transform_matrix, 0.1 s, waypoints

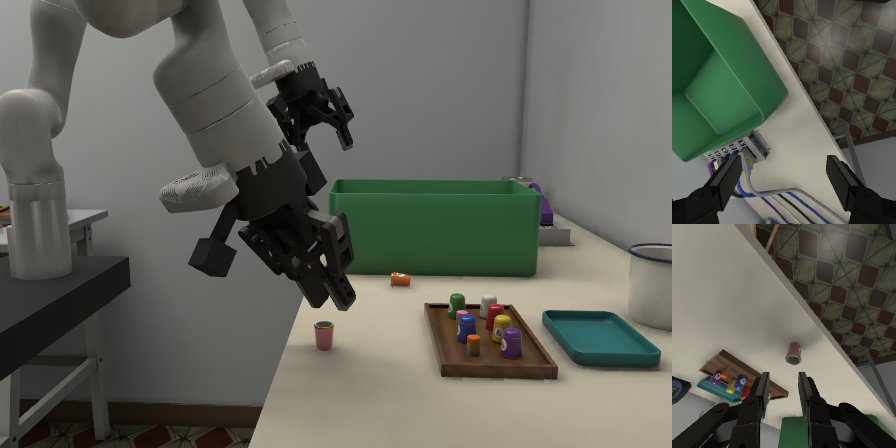R 610 -139 68, 43 26 -86, -73 66 -17, 32. L 576 354 167, 38 1 -93, -78 54 -31, 85. Camera 654 -690 232, -6 98 -19, 100 6 0
right matrix: -0.529 -0.729 0.435 0.610 -0.702 0.664 0.258 -0.139 -0.476 -0.169 -0.863 0.068; gripper: 0.032
left matrix: -0.498 -0.781 0.376 0.576 -0.841 0.541 0.012 0.354 -0.213 -0.310 -0.927 0.167; gripper: 0.085

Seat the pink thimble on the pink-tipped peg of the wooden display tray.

right matrix: -0.665 -0.649 0.369 0.601 -0.577 0.761 0.298 -0.142 -0.474 -0.014 -0.880 0.063
left matrix: -0.502 -0.784 0.365 0.576 -0.840 0.542 0.008 0.354 -0.204 -0.303 -0.931 0.167
